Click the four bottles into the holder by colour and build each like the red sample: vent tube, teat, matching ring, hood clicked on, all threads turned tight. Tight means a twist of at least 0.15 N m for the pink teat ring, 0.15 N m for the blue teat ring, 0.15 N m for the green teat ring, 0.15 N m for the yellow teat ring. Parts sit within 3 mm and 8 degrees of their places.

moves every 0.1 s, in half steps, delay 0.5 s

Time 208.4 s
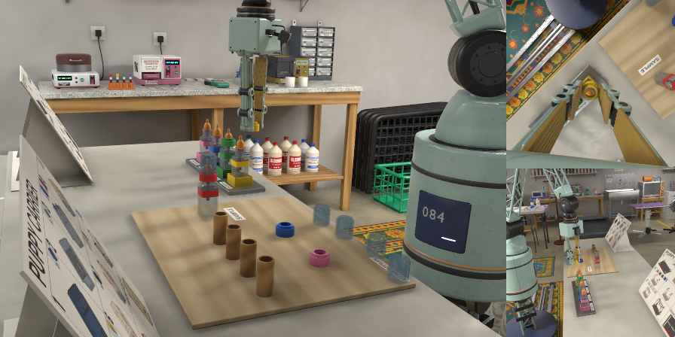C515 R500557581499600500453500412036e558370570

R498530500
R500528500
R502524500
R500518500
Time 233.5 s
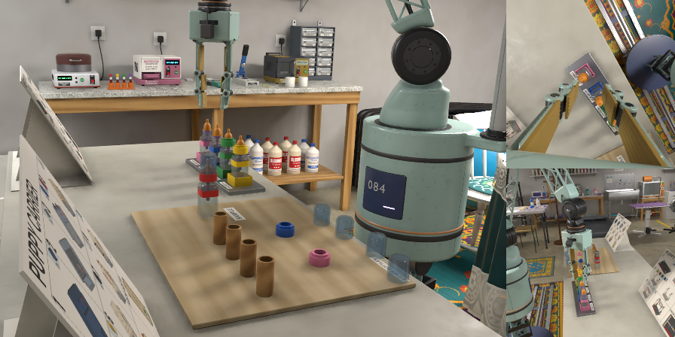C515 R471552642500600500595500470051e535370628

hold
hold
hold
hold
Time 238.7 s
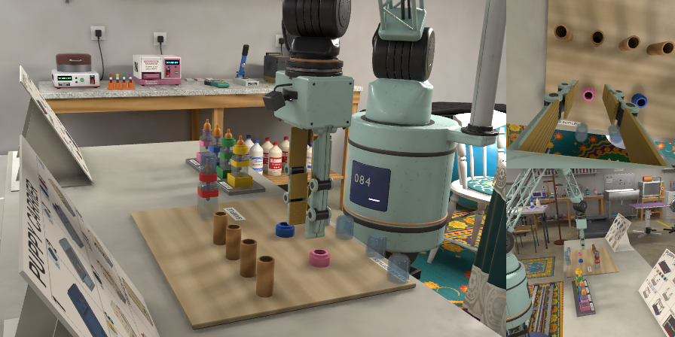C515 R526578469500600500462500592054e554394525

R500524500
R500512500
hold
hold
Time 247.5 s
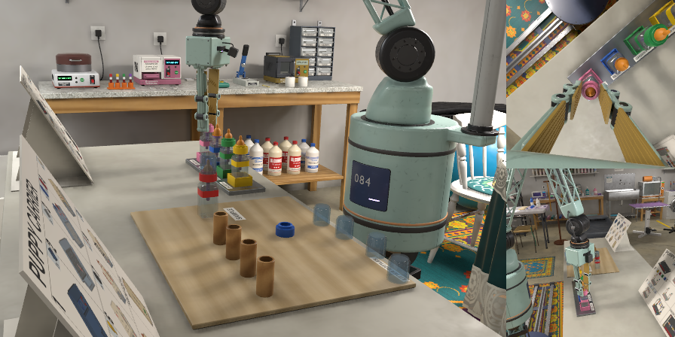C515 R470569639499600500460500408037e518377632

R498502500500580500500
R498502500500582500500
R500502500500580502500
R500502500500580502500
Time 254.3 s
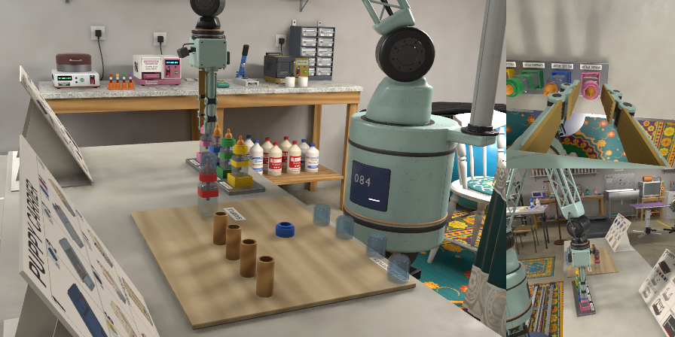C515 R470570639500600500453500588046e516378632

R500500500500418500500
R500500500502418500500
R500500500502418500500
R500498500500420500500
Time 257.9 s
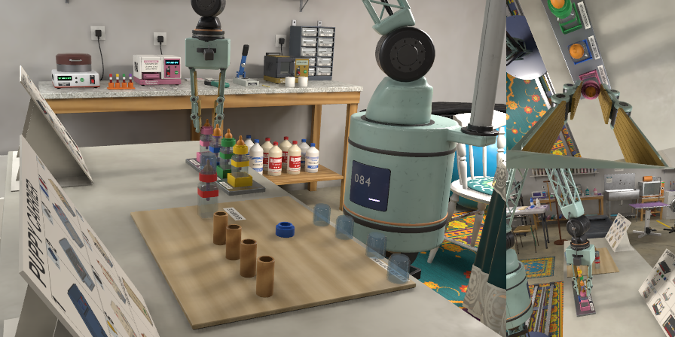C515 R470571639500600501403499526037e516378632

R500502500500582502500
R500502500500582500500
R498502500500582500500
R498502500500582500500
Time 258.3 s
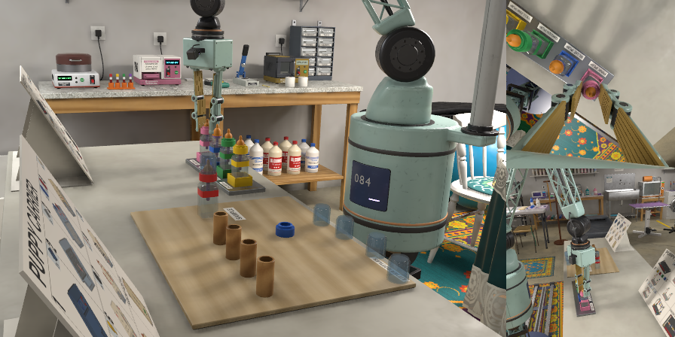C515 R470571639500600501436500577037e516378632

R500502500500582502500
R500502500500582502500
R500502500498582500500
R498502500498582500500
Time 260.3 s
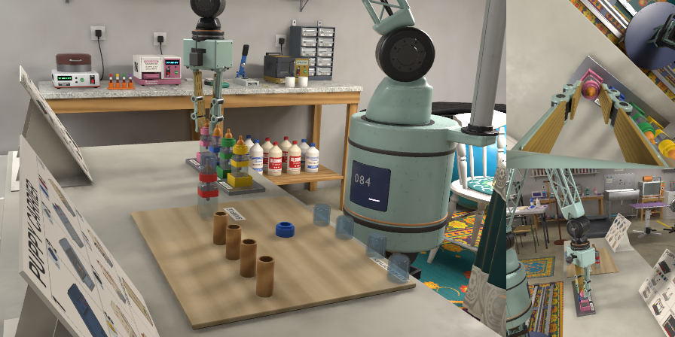C515 R470571639499600500573500431037e516378633

hold
hold
R500500500500494500500
R500500500500466500500
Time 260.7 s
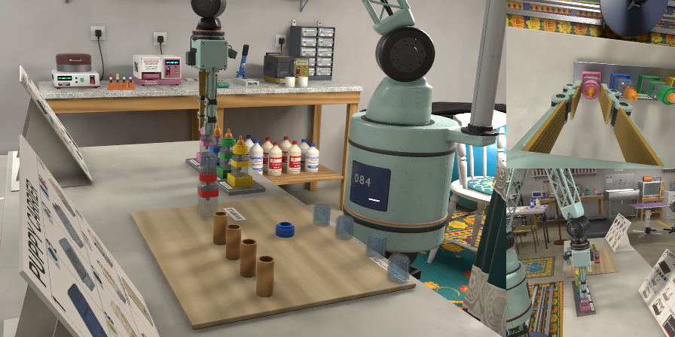C515 R470571639499600500515500401037e516378632

R500500500500436500500
R500500500500422500500
R500500500500422500500
R500500500500420500500
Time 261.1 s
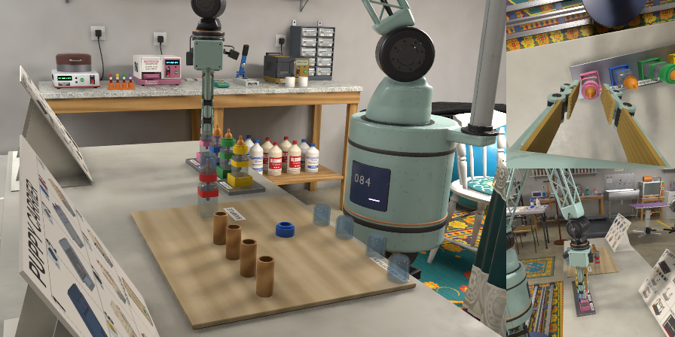C515 R470571639499600500509500400046e516378632

R500500502500420500500
R500498502500420500500
R500500500500422500500
R500500500500420500500
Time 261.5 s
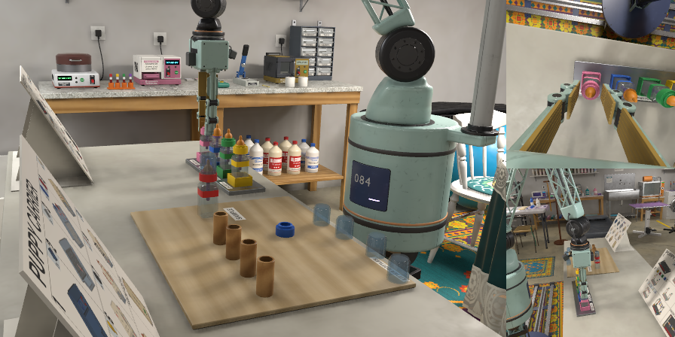C515 R470571639499600500559500419046e516378633

R500500500500418500500
R500500500500418500500
R500500500500418500500
R500500500502418500500
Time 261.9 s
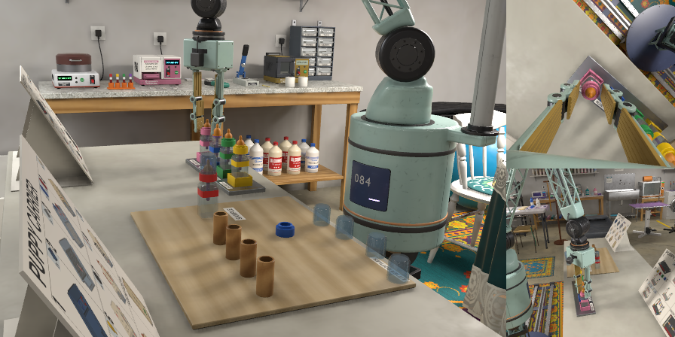C515 R470571639499600499594500466046e516378633

R500500500502418500500
R500500500500418500500
R500500500500418498500
R500500500500418498500
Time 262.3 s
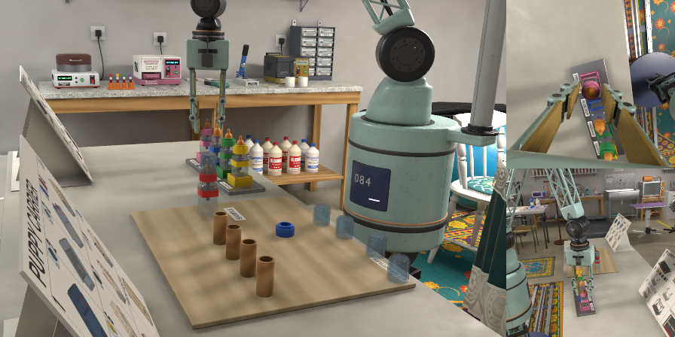C515 R470571639500600499596501527046e516378633

R500500498500416500500
R500500500500418500500
R500500500500436500500
R500500500500470500500
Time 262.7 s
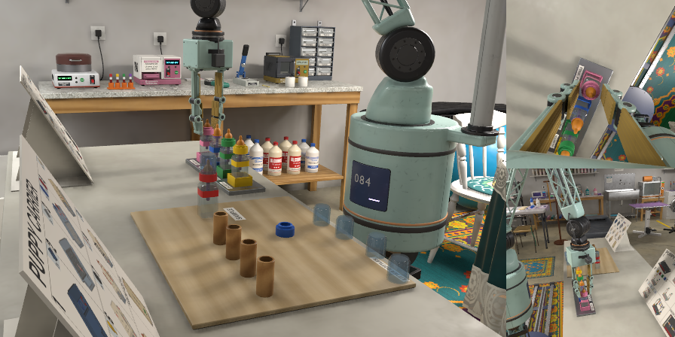C515 R470571639500600500562500578046e516378633

hold
hold
R498500500500500500484
R500500500
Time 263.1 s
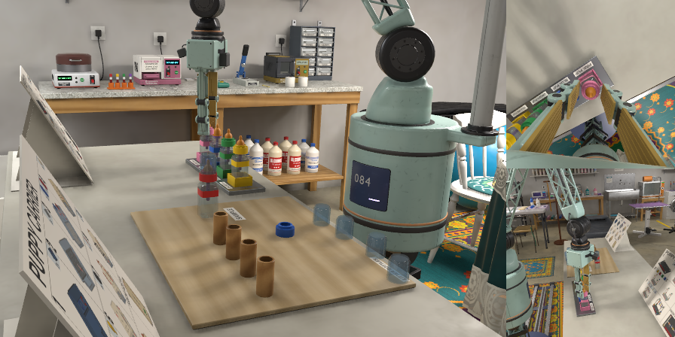C515 R470571639500600500514500599046e516378633

hold
hold
hold
hold
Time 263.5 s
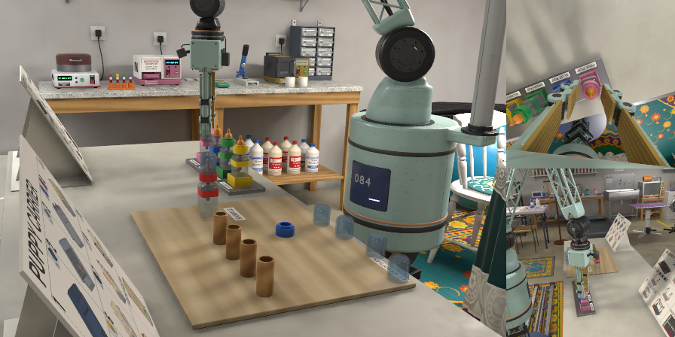C515 R470571639500600500507500600046e516378633

R500500500500518500500
R500500500500548500500
R500502500500568500500
R500502500500574500500
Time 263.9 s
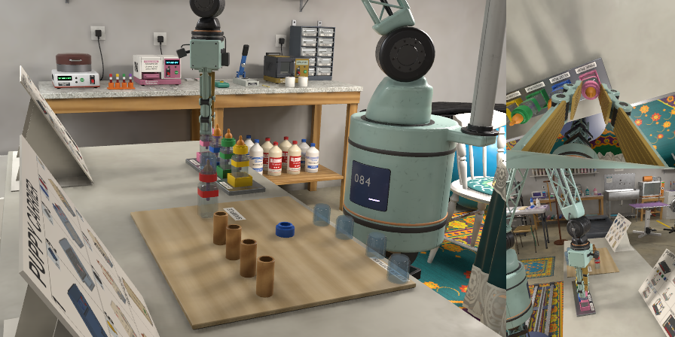C515 R470571639500600500506500600036e516378633

R500502500500574500500
R500502500500574500500
R500502500500568500500
R500502500500558500500
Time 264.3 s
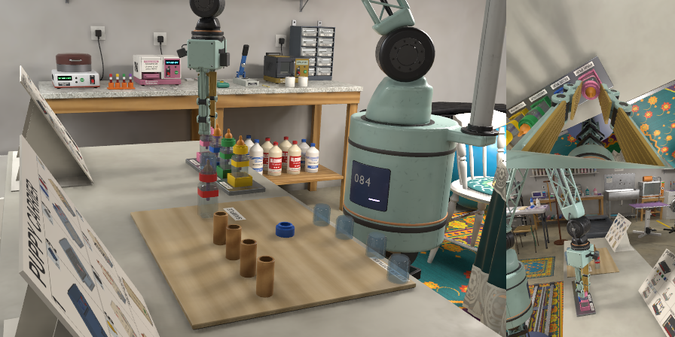C515 R470571639500600500542500591036e516378633

R500502500500552500500
R500502500500550500500
R500502500500548500500
R500502500500548500500
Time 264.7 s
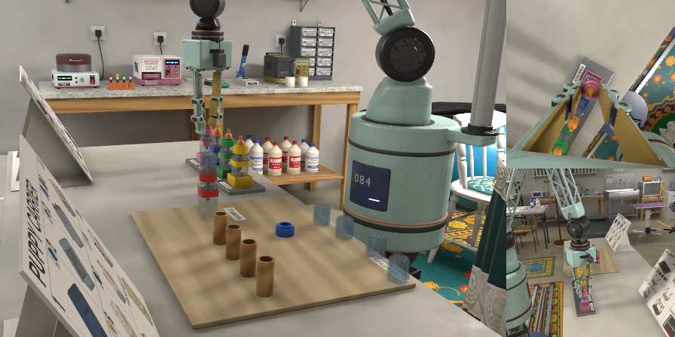C515 R470571639500600500579500561036e516378633

R500502500500550500500
R500502500500552500500
R500502500500542500500
hold
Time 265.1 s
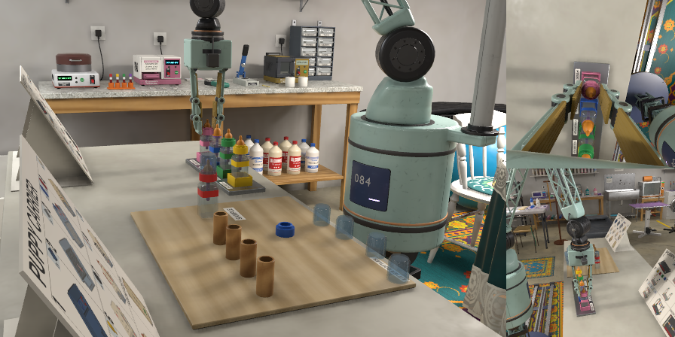C515 R470571639500600500596500528036e516378633

hold
hold
R500500500500496500500
R500500500500490500514
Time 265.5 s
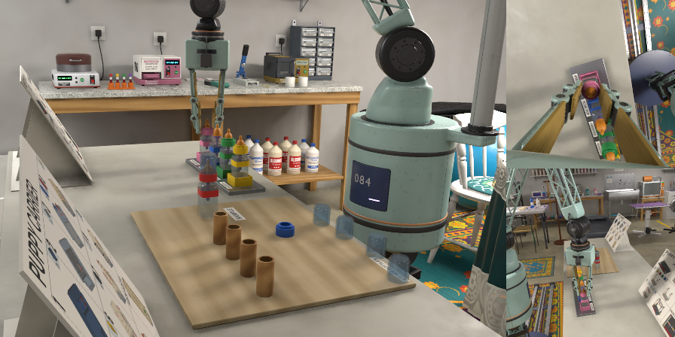C515 R470571639500600500600500493037e516378633

hold
hold
hold
R500498500
R500484500
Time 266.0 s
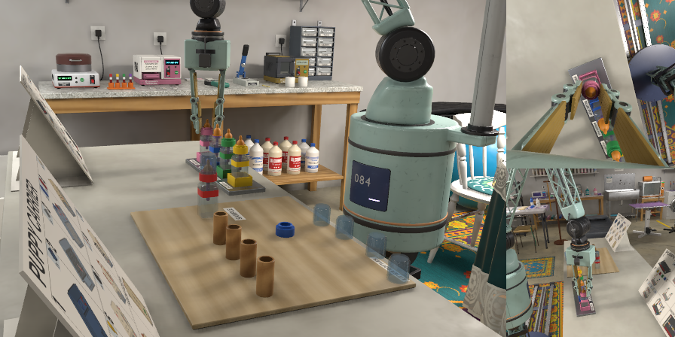C515 R470571639500600500600500495038e515378633

R500468500
R500448498500498500500
R503438490500496500503
R513442461500484500500
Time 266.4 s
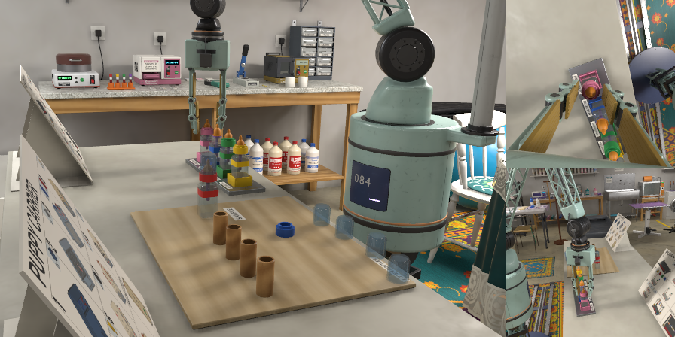C515 R470571639500600500600500497051e516378633

R523458428500472500500
R529476408500466500500
R529486406498464498500
R527494410498462498500
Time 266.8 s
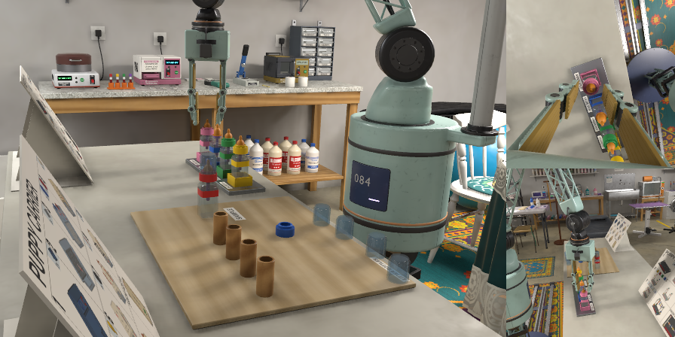C515 R470561638500600500600500498051e525373631

R527500412496462498500
R529500414496462498500
R526502418496462498500
R526504420496464498500
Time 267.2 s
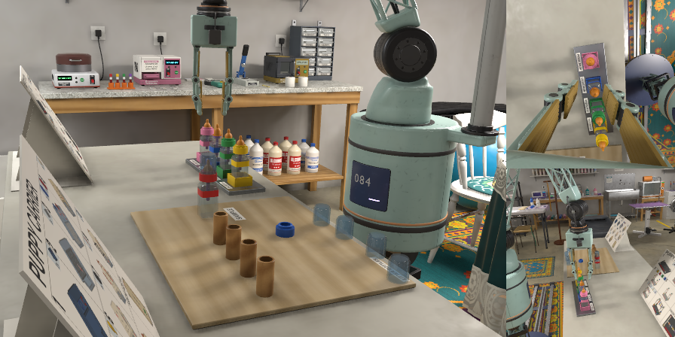C515 R475555621499600501598501521054e535368620

R524504422494464498500
R524506422494462498500
R524506424496462498500
R524508426496462498500
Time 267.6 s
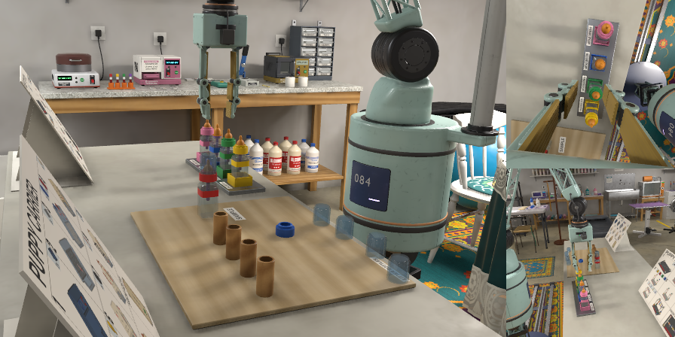C515 R482555600499600502586500551054e538367610

R524508426496464498500
R524510426496464500500
R524510426494462500500
R523510428494462498500
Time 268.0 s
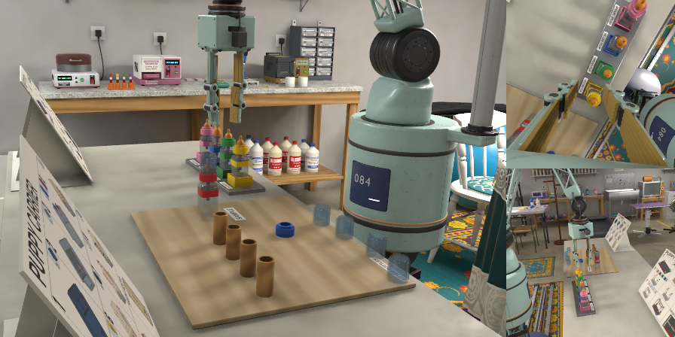C515 R486555586500600502571499570054e539367602

R521510427496462498500
R523512428496464498500
R523512428496464498500
R521514427496462498500
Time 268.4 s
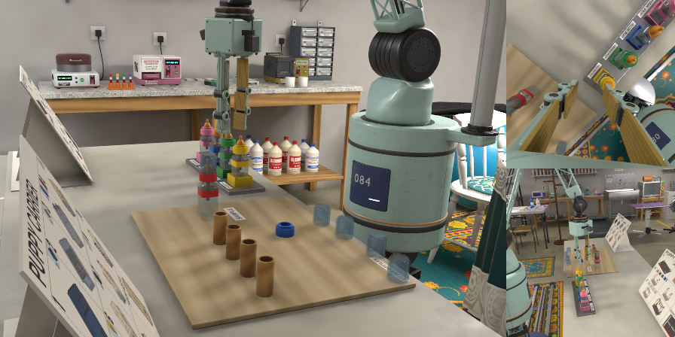C515 R491557570499600501550499587054e541368592

R524514426496462498500
R524516424496464498500
R524516424496464500500
R524518422496462500500
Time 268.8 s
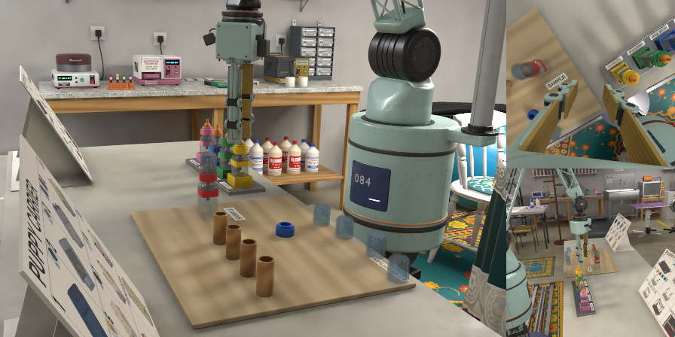C515 R496560553500600501521499598054e541370583

R524520422496462498500
R524522420496462498500
R524524418496464498500
R527526414496464498500
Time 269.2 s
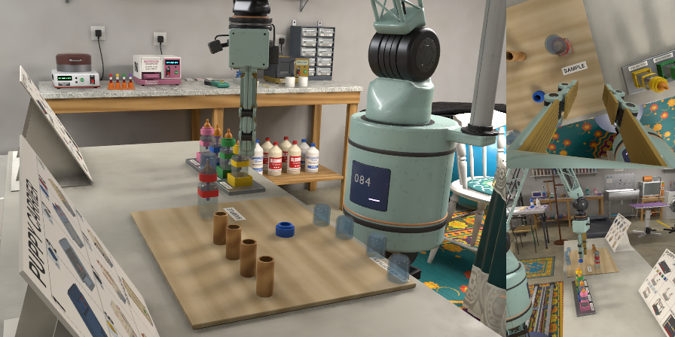C515 R501562539500600502496498600054e542373572

R527530412496462498500
R529534414496464500500
R526538418496468500500
R521534439496476498500
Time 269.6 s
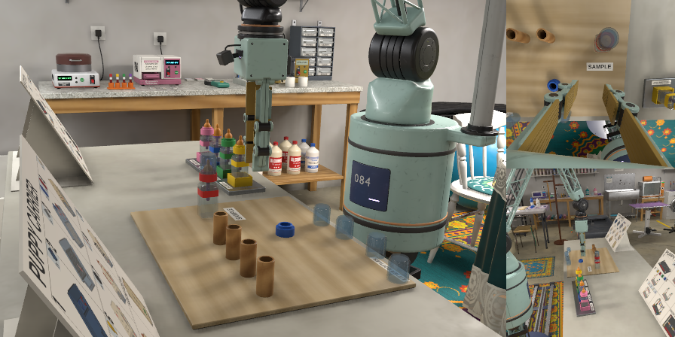C515 R506567522500600502469498595054e543377560

R511524461496486498500
R505512480494492500500
R505508488
hold
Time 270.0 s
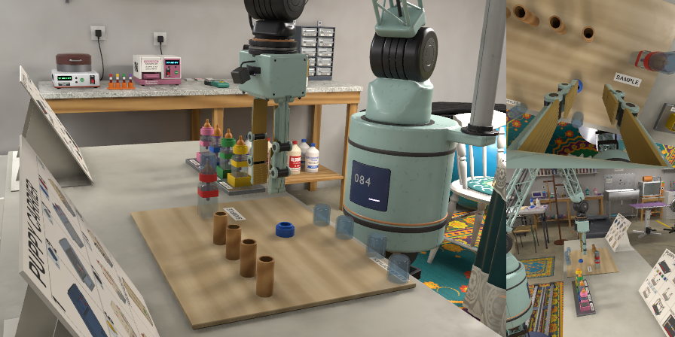C515 R512573504500600502445498584054e544384545

hold
hold
R509512509
R521526516
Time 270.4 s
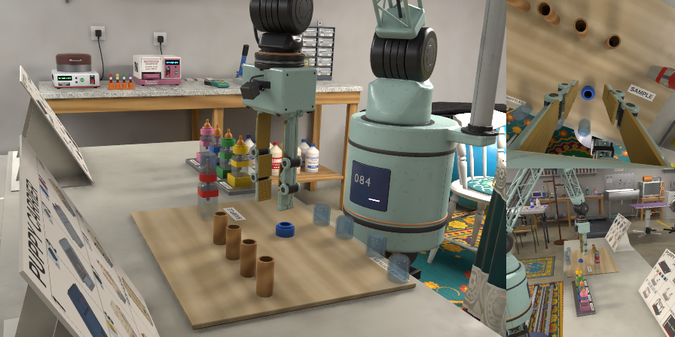C515 R514577499500600501439500579054e544387541

R529546520
R529558520
R519556515
R508542507
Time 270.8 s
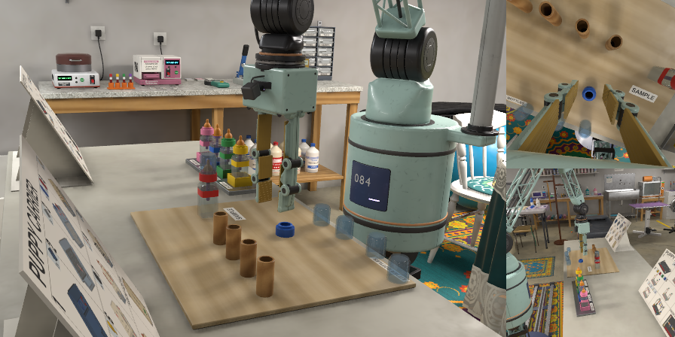C515 R515579500500600500439500579054e544387541

R500524500
R500514500
R500504500
hold
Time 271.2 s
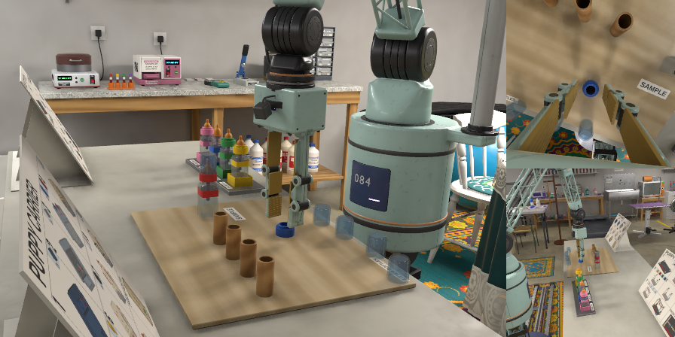C515 R520589503500600500439500579054e541392534

hold
R500500500500500500480
hold
hold
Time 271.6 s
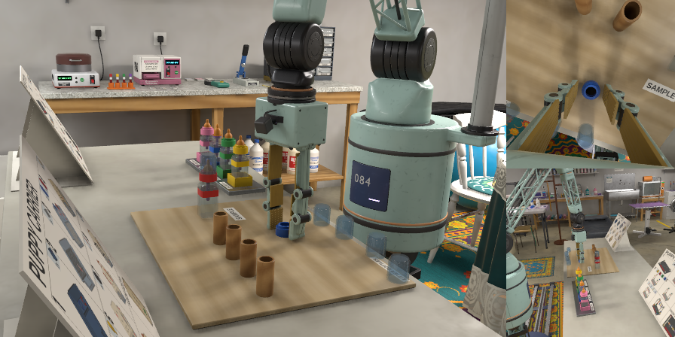C515 R520593503500600500439500579054e539395532

hold
hold
hold
hold
hold
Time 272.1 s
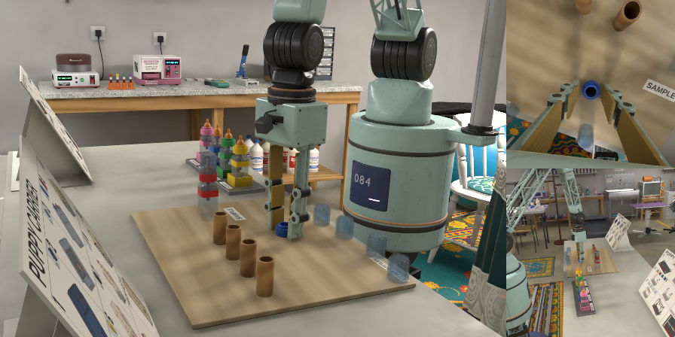C515 R520593503500600500439500579036e539395532

R498484502500498500500
R497464508500492500500
R494442526500480500500
R487432545502470500500
R482434559502464498500
R483442565502462498500
R481454567502462500500
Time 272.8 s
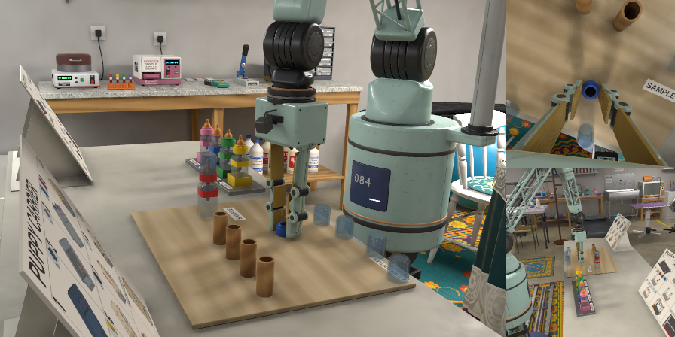C515 R519590503500600500438500579036e541392535

R481460567502462500500
R481466567502462500500
R481468567504462500500
R481472567504464500500
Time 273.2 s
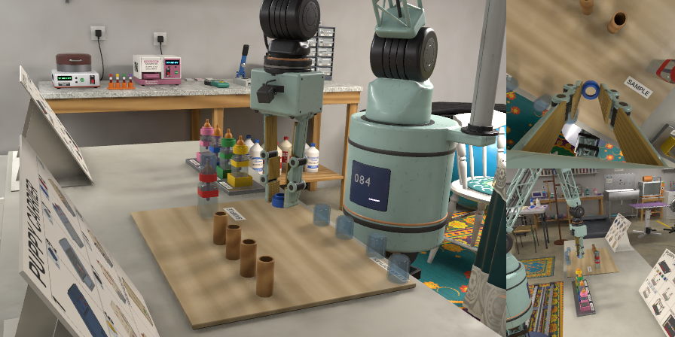C515 R517577514500600500422501562036e544381550

R479476565504464500500
R481478565504462500500
R483478565504462500500
R481480565502462500500
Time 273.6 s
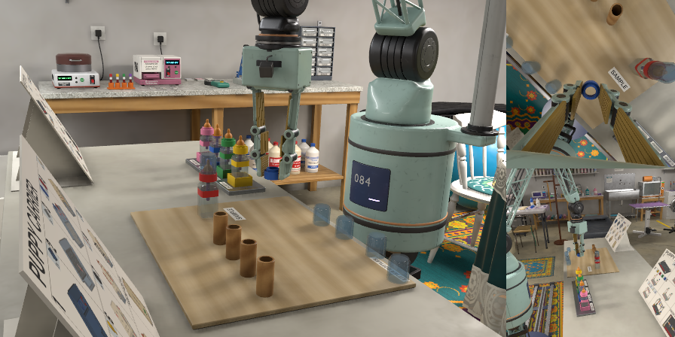C515 R513568528500600499407501538036e545374564

R481482565504462500500
R481484565504462502500
R481486563504462502500
R481486565504462500500
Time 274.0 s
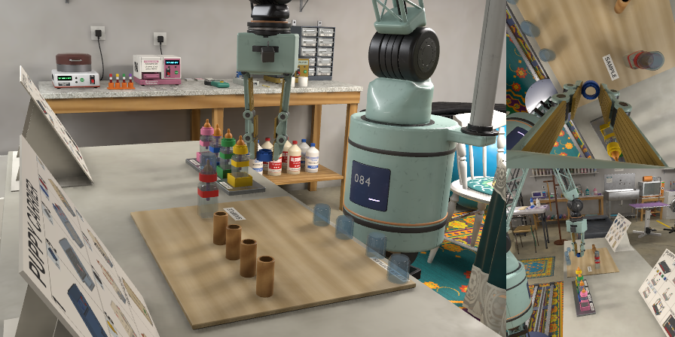C515 R508562543500600499400500507036e546370575

R481486565504462500500
R481488567504462502500
R481490567504464502500
R479492567504464500500
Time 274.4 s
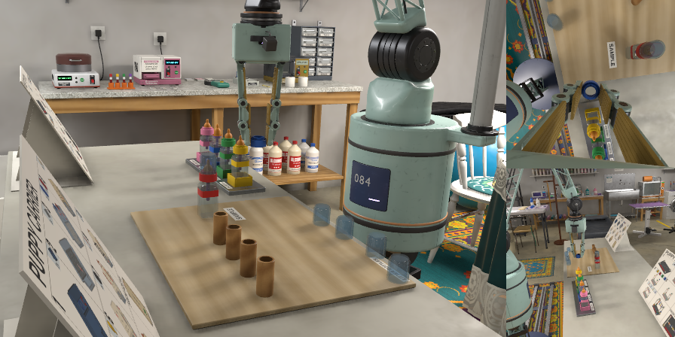C515 R504558557500600499402500478036e547367586

R479490569504462500500
R479492571504462500500
R481494571504462502500
R476496574504462502500
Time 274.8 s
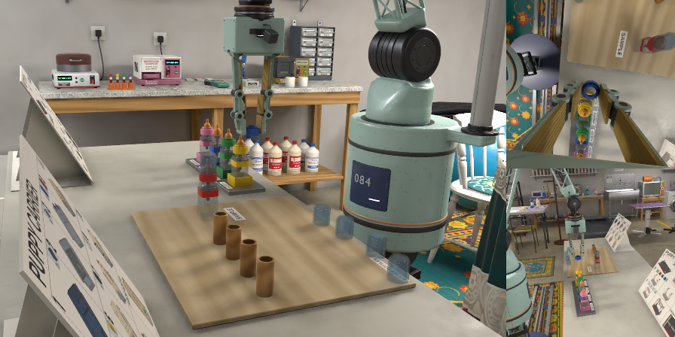C515 R500555569500600499411499455036e547365595

R478496577504462500500
R476498578504462500500
R476502580504464502500
R476508584506464502500
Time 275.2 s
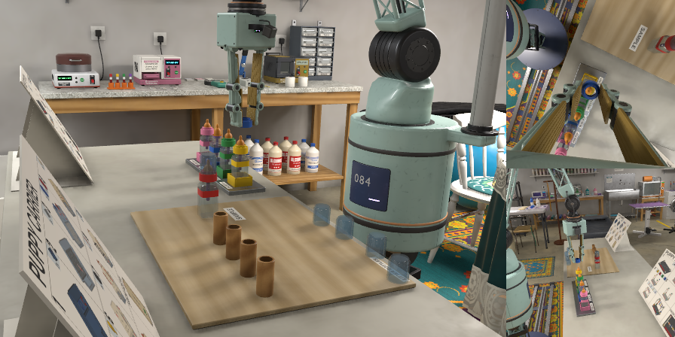C515 R496553584500600499427499432036e547364604

R476512582506466502500
R479514567506474500500
R486512547506482500500
R492510525506490500500
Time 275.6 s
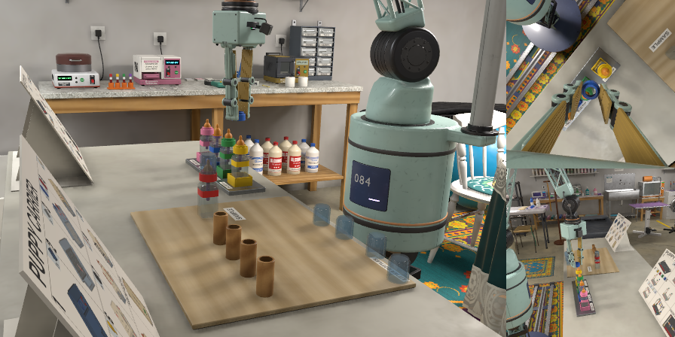C515 R491553603500600498452498412036e545364613

R497506512504496500500
hold
hold
hold
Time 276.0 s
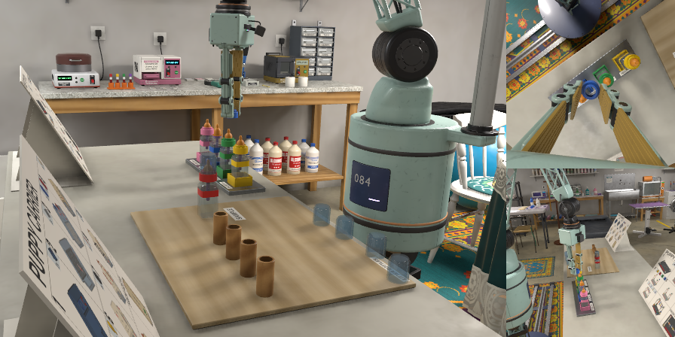C515 R487555616500600498470498405036e540365620

R500500500502500502500
hold
R500500500
hold
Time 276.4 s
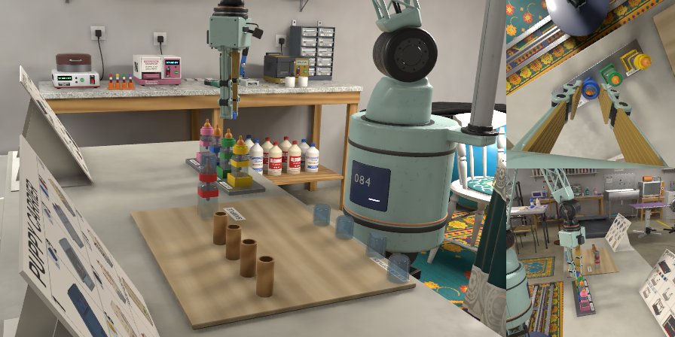C515 R486556618500600500473500404036e539366620

hold
hold
R488504503500500498500
R475508506
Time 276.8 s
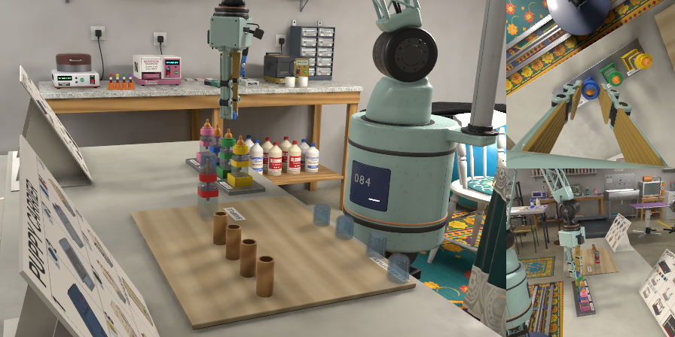C515 R486556618499600501473500404036e540366619

R465512509498500498500
R467514510
R475518508
R486524503
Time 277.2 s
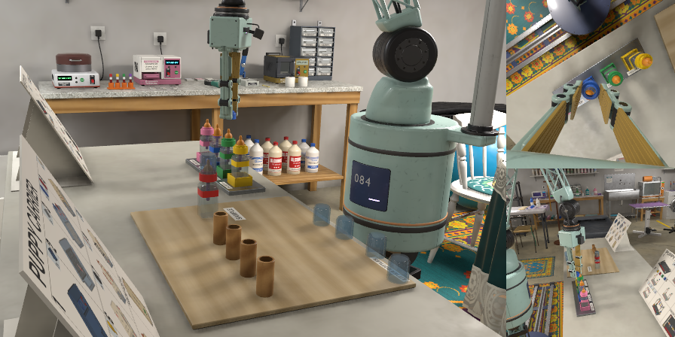C515 R485556619499600501473500404036e539366619

R496526502
R500530500
R500528500
R500524500
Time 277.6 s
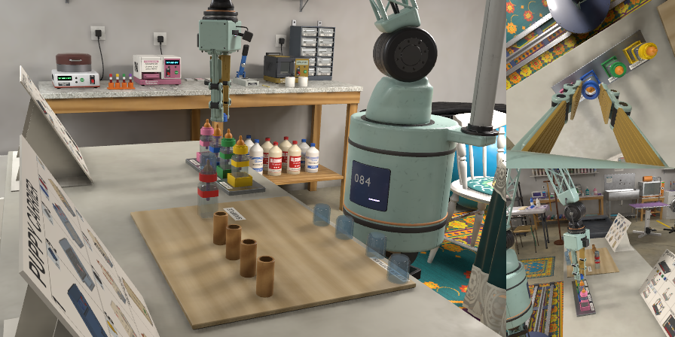C515 R478560620501600500473500404036e531369621

R500516500
R500512500
R500506500
R498504500
